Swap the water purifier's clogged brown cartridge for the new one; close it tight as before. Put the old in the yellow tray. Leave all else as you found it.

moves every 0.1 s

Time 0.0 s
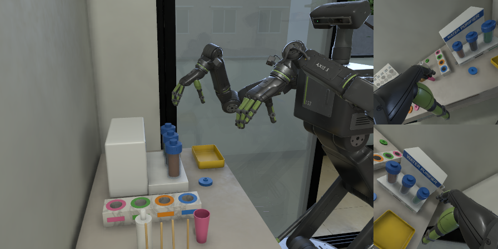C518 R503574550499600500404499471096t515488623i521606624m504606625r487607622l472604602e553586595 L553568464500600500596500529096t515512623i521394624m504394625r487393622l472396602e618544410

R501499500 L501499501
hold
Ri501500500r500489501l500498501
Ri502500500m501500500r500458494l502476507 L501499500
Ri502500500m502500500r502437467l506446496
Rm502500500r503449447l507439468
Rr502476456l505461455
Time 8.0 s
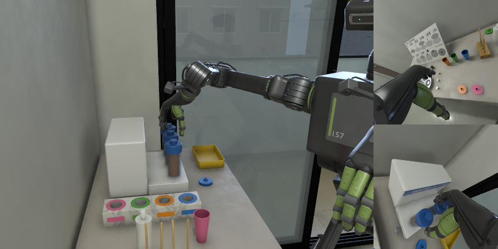C518 R489583487500600500429500571070t515504624i524589626m506589625r490541566l479539559e532546540 L571568353500600500579500562096t515512623i521394624m504394625r487393622l472396602e651544326

R502507499500507501500t500509500i499496500m500496500r500500499e498493496
R502508499500508500500t500498500i500499500m500499500r500500501e497496496
R503509499500509500500e496496494
R502510500500511500500e495497493
R501512500500512500500t500498500i500501500e495497493
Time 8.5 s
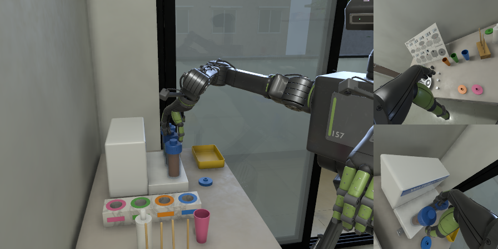C518 R489588486500600500442500582065t515507624i524587626m506587625r490540566l479539559e530543537 L571568353500600500579500562096t515512623i521394624m504394625r487393622l472396602e651544326

R501514500500513500500e494498491
R501513500500513501500e494499491
R502512500500511500500
R502510500500508500500
R502507500500505500500
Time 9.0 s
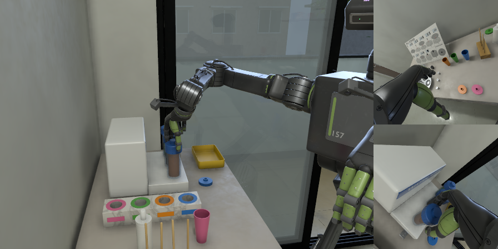C518 R489596486500600500461500592066t515506624i524587626m506587625r490540566l479539559e527543533 L571568353500600500579500562096t515512623i521394624m504394625r487393622l472396602e651544326

R501503500
R501500500
hold
hold
Rt500505500i500496500m500495500
hold
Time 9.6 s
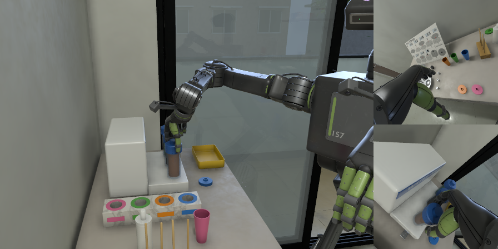C518 R489597486500600500463500593064t515507624i524586626m506586625r490540566l479539559e527543532 L571568353500600500579500562096t515512623i521394624m504394625r487393622l472396602e651544326

R501499500500499500500t500505500i500496500m500495500
Rt500505500i500495500m501500500
R502498500500498500500
R502498499500496500500t500504500i500501500m500501500
R501499499500491500500t500505500i499497500m500497500r500500499
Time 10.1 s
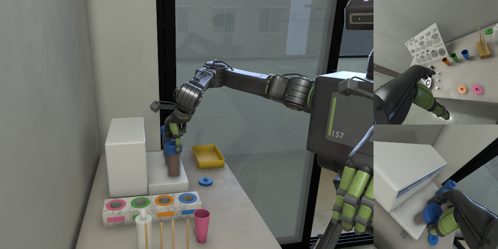C518 R489597486500600500459500591055t516513624i524583626m507584625r490540566l479539559e528544533 L571568353500600500579500562096t515512623i521394624m504394625r487393622l472396602e651544326

R501498500500485500500t501519497i499489499m500489498r500500497l500501498
R502498500500475500500t502531492i499481497m500482496l501500497
R502499500499466500500t502535490i499480497m500481495r500500497l501500497
R502499500499457500500t502536489i498479496m499480494r500500497l501501498
R501498500499451500500m499480495r500500497l500500498
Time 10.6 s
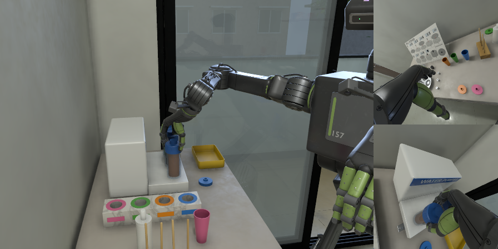C518 R489597486500600500419500558051t516516624i524581625m506582625r490540563l479539556e535549544 L571568353500600500579500562096t515512623i521394624m504394625r487393622l472396602e651544326

R501499500500449500500r500500497l500500498
R501499499500448500500t502536489r500500497l500500498e537526529
R502499499500449500500
R502499499499450500500t502537489r500501497l500501498
R501499499499451499500
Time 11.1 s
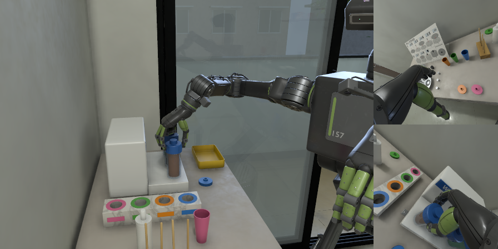C518 R489597487500600500405500468050t515515624i523580625m505581625r490540559l479540553e553561558 L571568354500600500579500562096t515512623i521394624m504394625r487393622l472396602e651544326

R501499499500452499500
R501499499500452500500i499481497r499501499l500501499
R501499499499452500500
R501499498499451500500
R501499498500449500500t502538489r500501499
